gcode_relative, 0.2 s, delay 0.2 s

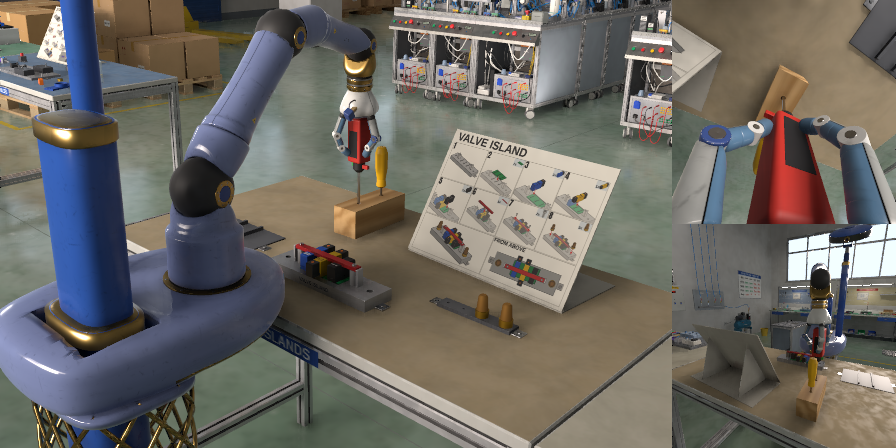R 618 155 207, 6 5 -100, 1 100 5, 37, tips 0 -22 144, 22 15 145, -29 10 146. Base. Camera -696 -1105 716, 65 67 -36, 71 -70 0

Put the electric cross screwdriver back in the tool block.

G91 G1 X0.4 Y0.3 Z-2.2 A0.0 B0.0 C0.0 S22.6
